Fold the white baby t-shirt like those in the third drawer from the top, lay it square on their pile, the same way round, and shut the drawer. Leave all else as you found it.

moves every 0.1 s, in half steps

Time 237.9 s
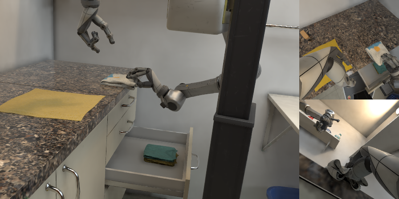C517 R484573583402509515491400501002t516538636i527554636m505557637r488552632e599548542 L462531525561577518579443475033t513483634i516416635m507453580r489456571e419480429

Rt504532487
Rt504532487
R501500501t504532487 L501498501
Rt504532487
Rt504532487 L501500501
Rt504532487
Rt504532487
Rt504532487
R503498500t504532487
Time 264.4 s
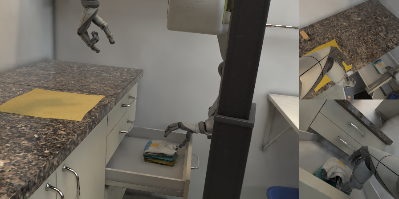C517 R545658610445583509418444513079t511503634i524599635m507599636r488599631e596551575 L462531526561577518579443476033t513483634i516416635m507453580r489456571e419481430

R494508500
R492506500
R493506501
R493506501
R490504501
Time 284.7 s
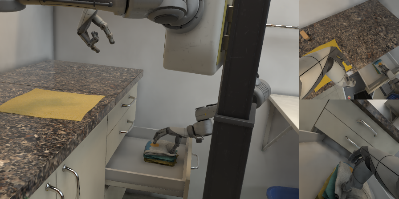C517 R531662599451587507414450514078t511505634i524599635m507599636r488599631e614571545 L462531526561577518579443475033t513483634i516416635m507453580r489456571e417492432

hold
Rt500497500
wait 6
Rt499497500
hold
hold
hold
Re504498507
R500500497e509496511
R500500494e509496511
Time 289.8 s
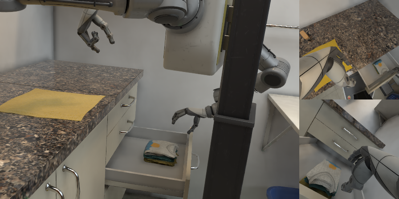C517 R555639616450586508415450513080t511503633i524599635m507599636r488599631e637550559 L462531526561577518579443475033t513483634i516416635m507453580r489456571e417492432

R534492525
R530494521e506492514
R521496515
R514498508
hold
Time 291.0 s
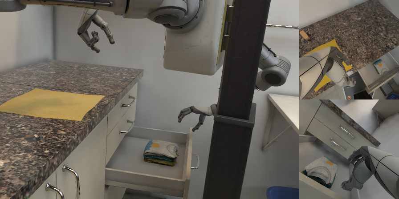C517 R563639621451587508414450513070t512509634i524594635m507595635r488595631e638548562 L462531526561577517579443475033t513483634i516416635m507453580r489456571e417492432

R528500506500500497500i500495500m500495500r500495500
R531502506t501503500i500495500m500495500r500495500
R530502507500500497500t501504500i500495500m500495500r500495500
R530504507499500496500t501504500i500495500m500495500r500495500
R530504507t501504500i500495500m500495500r500495500
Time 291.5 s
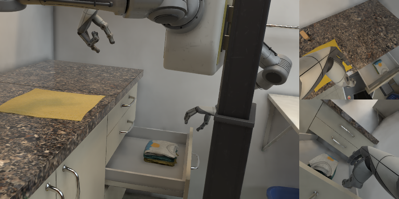C517 R570639623453588507413453513056t513515634i524587635m507587635r488588631e639547562 L462531526561577518579443475033t513483634i516416635m507453580r489456571e417492432

R528504506500500497500t501504500i501495500m500495500r500495500
R527506504500502497500t501504500i501495500m500495500r500495500
R524506504500502497500i500495500m500495500r500495500
R523508503500500497500t501504500i500495500m500495500r500495500e503496511
R524510504i500495500m500495500r500495500e501498513
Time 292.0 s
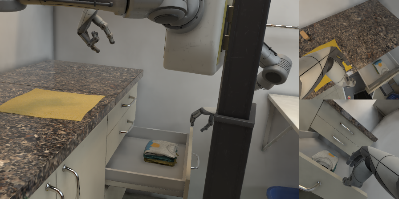C517 R577641625455589507412455514043t514520634i525579635m507580635r489580631e639546563 L462531526561577518579443475033t513483634i516416635m507453580r489456571e417492432

R524516504500500497500t501504500i500495500m500495500r500495500e496504510
R524518504t501503500i500495500m500495500r500495500e493510507
R523522503500500497500t501504500i500495500m500495500r500495500
R521524504i500495500m500495500r500495500
R517526503500500497500t501504500i500495500m500495500r500495500
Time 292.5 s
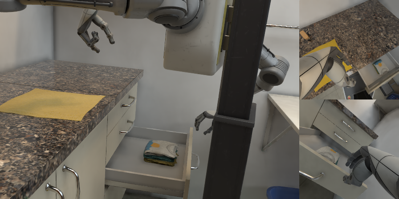C517 R583647626457590507411456514030t514525634i525571635m507572635r489572631e637549566 L462531526561577518579443475033t513483634i516416635m507453580r489456571e417492432

R516528501499500496500i500495500m500495500r500495500
R511526500t501504500i500495500m500495500r500495500
R508526500i500495500m500495500r500495500
R506526500t501504501i500495500m500495500r500495500
R503528500t501504501i500495500m500495500r500495500
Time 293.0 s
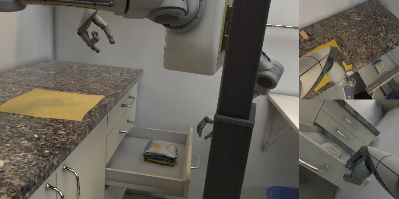C517 R586655627458591507411458514018t515530634i525564635m507564635r489564631e633554568 L462531526561577518579443475033t513483634i516416635m507453580r489456571e417492432

R503528500t501504500i500495500m500495500r500495500
R501528499t501506500i500495500m500495500r500495500
R503530497t501506500i500495500m500495500r500495500
R501530499t501505500i500496500m500495500r500496500
R503528500t501505500r500497500
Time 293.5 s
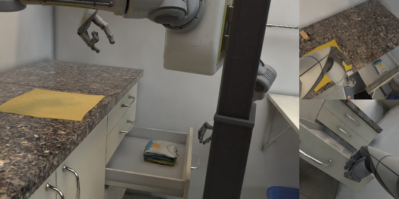C517 R586663627458591507411458514002t516538634i525556636m507556636r489557631e627560571 L462531526561577518579443475033t513483634i516416635m507453580r489456571e417492432

R503528500t501505500
R500528500t501505500
R497528500t501505500e477516523
R494526500t500503499i499498499m500499499
R492520500t501508497i499495498m500498499
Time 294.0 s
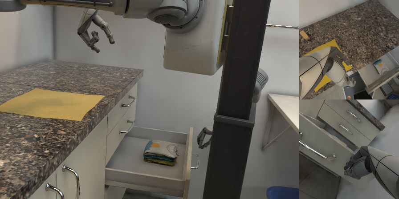C517 R585671627458591507411458514000t517543635i525555636m507555635r489555631e621565576 L462531526561577518579443475033t513483634i516416635m507453580r489456571e417492432

R494514500t501514495i498492497m500496498
R497508500t500506498i499496499m500499499
Rt500502499i499498499
Rt500502499
Rt500503499
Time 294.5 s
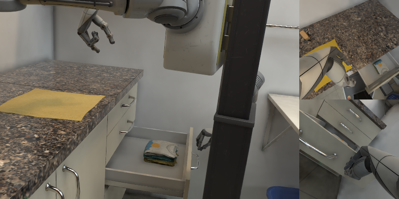C517 R585673627458591507410458514000t517544634i525555635m507554635r489555631e619567578 L462531526561577517579443475033t513483634i516416635m507453580r489456571e417492432

Rt500503499
R499500499t500503499
R490500499t500503499
R482498501t500503499
R477498503t500503499
R477498503t500503499
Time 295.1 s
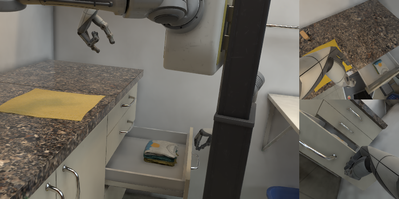C517 R581673628459591507410458514000t517544634i525555635m507554635r489555631e618567577 L462531526561577517579443475033t513483634i516416635m507453580r489456571e417492432

R476498501t500503499
R477498503t500503499
R477500503m500501501
R480500503
R475498503
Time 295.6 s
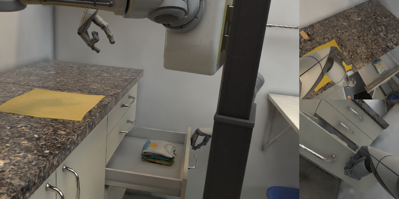C517 R576673628458591507411458514000t517544634i525555635m507553635r489555631e618568576 L462531526561577517579443475033t513483634i516416635m507453580r489456571e417492432

R467500504
R458500506t500504499e497502506
R451500507t500504499
R448500507t500504499
R448498507t500504499
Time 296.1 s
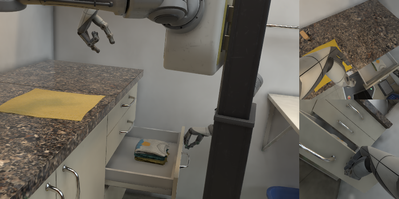C517 R566673630458591507411458515000t517544634i525555635m506552635r489555631e616569576 L462531526561577517579443475033t513483634i516416635m507453580r489456571e417492432

R451498507
R451498507
R451498507
R448498507
R448498507e489506514
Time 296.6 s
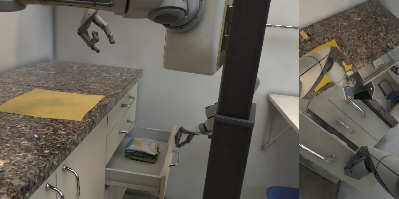C517 R554673632458591507410458515000t517544634i525555635m506552635r489555631e614571577 L462531526561577517579443475033t513483634i516416635m507453580r489456571e416492432

R448498507
R451498507
R451498507
R449500506
R448500507
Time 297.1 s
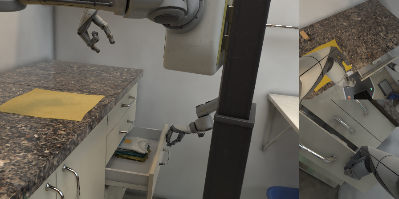C517 R542673634458591507411458515000t517544634i525555635m506552635r489555631e610572580 L462531526561577517579443475033t513483634i516416635m507453580r489456571e416492432

R451498507
R449498509e485504521
R448498507
R448498507
R451498507
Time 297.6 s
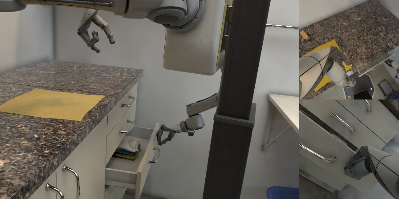C517 R528673636458591507411458515000t517544634i525555635m506552635r489555631e605574584 L462531526561577517579443475033t513483634i516416635m507453580r489456571e416492432

R451498507
R451498507
R449498506
R449498506
R448498507e475504526
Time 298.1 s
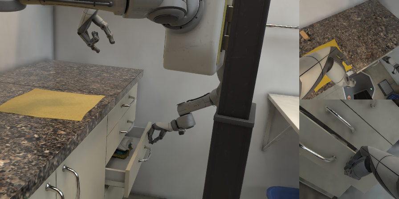C517 R516673638458591507411458515000t517544634i525555635m506552635r489555631e599577587 L462531526561577517579443475033t513483634i516416635m507453580r489456571e416492432

R449498509e475504528
R451498507e473504524
R455498506e475504520
R462498504
R472498503
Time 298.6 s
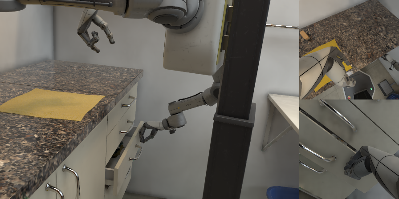C517 R505673640458591507411458515000t517544634i525555635m506552635r489555631e593578592 L462531526561577517579443476033t513483634i516416635m507453580r489456571e416492432

R482498501
hold
R496498499
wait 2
R496498499
R492498500
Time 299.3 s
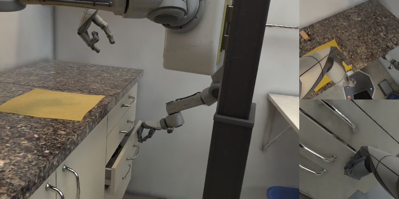C517 R502673640458591507411458515000t517544634i525555635m506552635r489555631e592578592 L462531526561577517579443475033t513483634i516416635m507453580r489456571e416492432

R489498500
R487498501
R489498500
R489498500
R489498500
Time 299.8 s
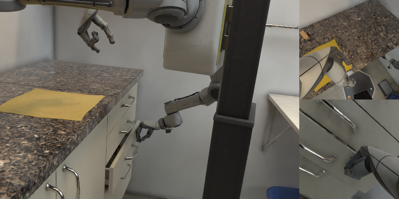C517 R500673640458591507411458515000t517544634i525555635m506552635r489555631e590578593 L462531526561577517579443475033t513483634i516416635m507453580r489456571e416492432

R487498501
R489498500
R489498500
R489498500
R489498500
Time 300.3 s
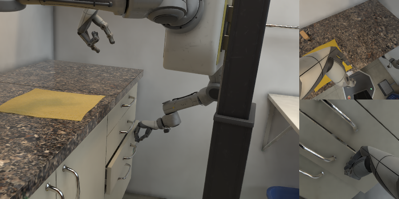C517 R498673641458591507411458515000t517544634i525555635m506552635r489555631e589579594 L462531526561577517579443475033t513483634i516416635m507453580r489456571e416492432

R489498500
R489498500
R489498500
R489498500
R489498500
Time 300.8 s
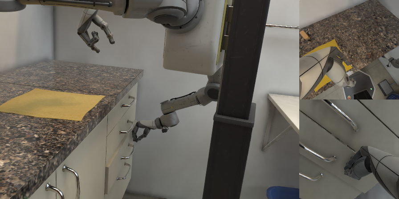C517 R495673641458591506411458515000t517544634i525555635m507553635r489555631e587579594 L462531526561577517579443476033t513483634i516416635m507453580r489456571e416492432

R490498501m500501500
R493498501t500503499
R494498500t500503499
R493498499t500503499
R492498500t500503499
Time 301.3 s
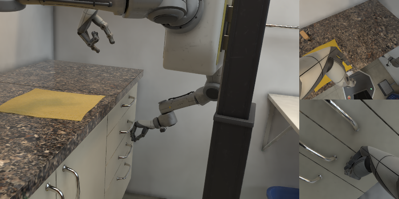C517 R493673641459591507410458514000t517544634i525555635m506554635r489555631e586579595 L462531526561577518579443476033t513483634i516416635m507453580r489456571e416492432

R492498500t500503499
R493498501t500503499
R490498501t500503499
R489498500
R487500501
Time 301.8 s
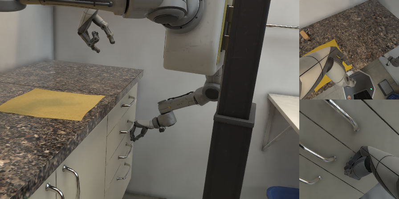C517 R492673641458591507411457514000t517543634i525555635m506551634r489555631e585579595 L462531526561577517579443475033t513483634i516416635m507453580r489456571e416492432

R484500501t500504499 L500500497
R501500499t500504499
Rt500504499
Rt500504499 L501498499
hold
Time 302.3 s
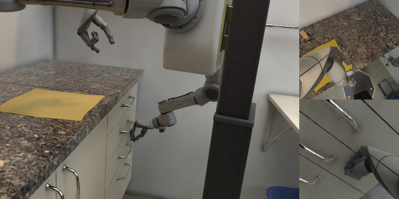C517 R492673641458590507411457514000t517544634i525555635m506552634r489555631e585580595 L462531526561577518579443476033t513483634i516416635m507453580r489456571e417492432

hold
hold
R501498499t500499499i500501500m500506501r500504501 Lt499503500i500496500
R510496496t497483502i502518503m501523504r500518503 Lt499507499i500493500
R523494494t495469501i502535502m501537504r500537501 Lt498510499i500490500
R534490491t494463500i501534501m500537501r500538499 Lt498511500i500489500
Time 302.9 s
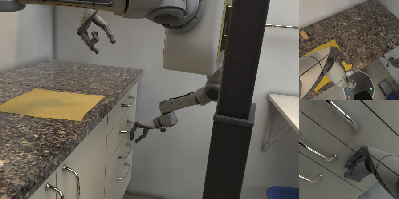C517 R494673641458591507410458514025t515530636i526572638m507570638r489573634e587579594 L462531526561577517579443476042t512489634i516409635m507453580r489456571e416492432

R542486489i498521498m499528498 Lt498511500i500489500
R547484487t498486498i498514497m499519496r500512498 Lt499509500i501491500
R548484486i499508498m499512497
R545482486m500504499e542484491
R542480486m500500501e541482493
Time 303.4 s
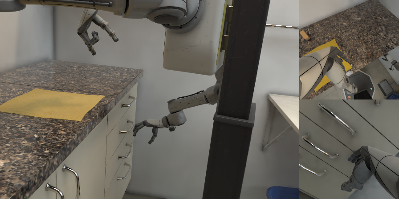C517 R506669638459591507410458514080t511503634i525598635m506601634r488600631e598576591 L462531526561577518579443475060t510501634i517397636m507453580r489456571e417492432

R541478484e541482490
R537478483e540482489
R535476481m500499500
R534472483
R534470483
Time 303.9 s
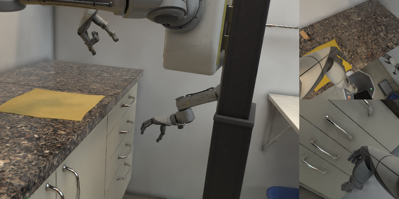C517 R516663634459591507410458514080t511503634i525598635m506599635r488600631e610570588 L462531526561577517579443475060t510501634i517397636m507453580r489456571e417492432

R534468483
R532466482
R531462480
R530462479
R528460477e540464497
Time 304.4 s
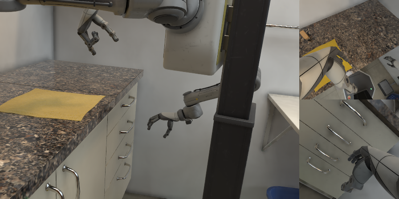C517 R525654629459591507410458514080t511503634i525599635m506599635r488600631e621562585 L462531526561577517579443475060t510501634i517397636m507453580r489456571e417492432

R525458477e540462500
R525456477e538460498
R524454476e537460497
R521452476e537456500
R520450474e535454504
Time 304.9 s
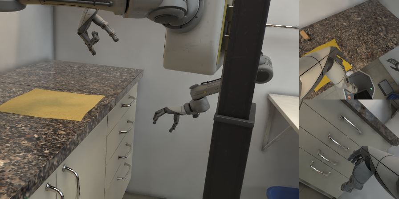C517 R531642623459591507410458514080t511503634i525599635m506599635r488600631e632550586 L462531526561577517579443475060t510501634i517397636m507453580r489456571e417492432

R517452477e531456506
R513458482e524462507
R508470486e516474507
R506482491e510484504
R503492494e503494500
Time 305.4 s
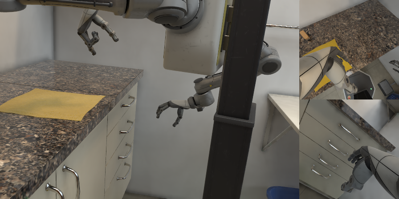C517 R534633619459591507410458514080t511503634i525599635m506599635r488600631e638541588 L462531526561577517579443475060t510501634i517397636m507453580r489456571e417492432

hold
R501498499
hold
hold
hold
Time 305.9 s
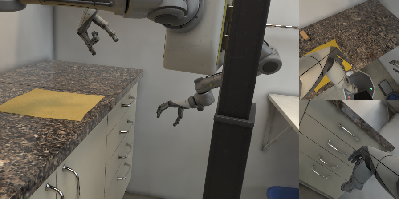C517 R534633619459591507410458514080t511503634i525599635m506599635r488600631e638541587 L462531526561577517579443475060t510501634i517397636m507453580r489456571e417492432

hold
hold
hold
hold
hold
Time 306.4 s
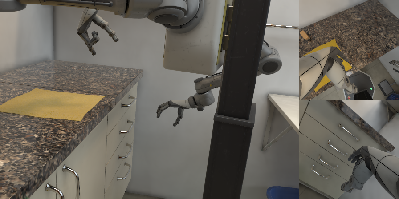C517 R534633619459591507410458514080t511503634i525599635m506599635r488600631e638541587 L462531526561577517579443475060t510501634i517397636m507453580r489456571e417492432

done
